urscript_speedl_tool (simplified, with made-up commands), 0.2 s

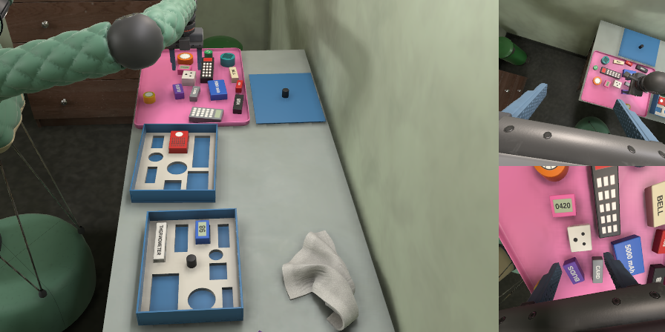R -185 883 1534, 0 100 0, 100 0 7, 70. L -330 488 1805, 43 90 6, 14 0 -99, 110. Base. Camera 966, 1 65 76, 100 -2 0

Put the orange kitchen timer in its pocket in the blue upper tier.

right: speedl(in_tool([0.278, -0.019, 0.004, 0.00, 0.00, 0.00]), a=5)
right: rq_move(93)
left: speedl(in_tool([-0.001, -0.002, 0.000, 0.00, 0.00, 0.00]), a=5)
left: rq_move(0)
set_base([0.000, 0.000, 0.00])
